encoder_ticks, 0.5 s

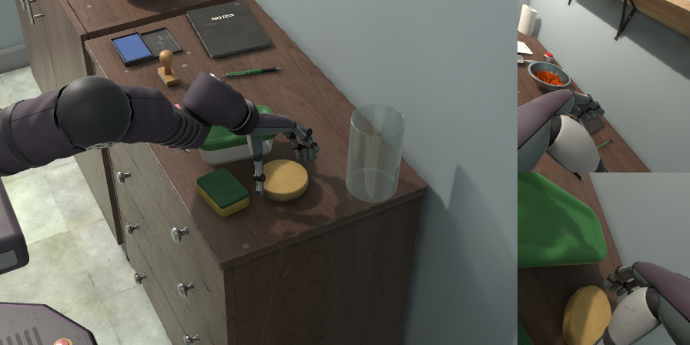R joints 32 45 32 115 -133 37 69, 677 -218 35, 16 -36 -92, 91 41 0, 114, tips 15 -23 138, 21 107 141, 4 108 140, -13 109 136, -28 108 120. L joints -17 -23 3 145 72 -30 1, 471 159 326, 74 -56 -38, -57 -82 9, 114, tips 15 24 137, 21 -109 141, 4 -109 141, -13 -110 136, -28 -111 118. Torso joints 536. Camera 114 -1299 1147, 32 67 -67, 90 -44 -1
2409,2563,2415,3351,532,2467,2838,114,15,-23,138,21,107,141,4,108,140,-13,109,136,-28,108,120,1849,1786,2080,3699,2867,1710,2064,114,15,24,137,21,-109,141,4,-109,141,-13,-110,136,-28,-111,118,536

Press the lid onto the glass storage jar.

2416,2583,2413,3346,504,2473,2851,112,15,-19,139,21,105,141,4,105,140,-13,107,136,-28,107,120,1849,1785,2080,3700,2867,1710,2065,114,15,24,137,21,-109,141,4,-109,141,-13,-110,136,-28,-111,118,537
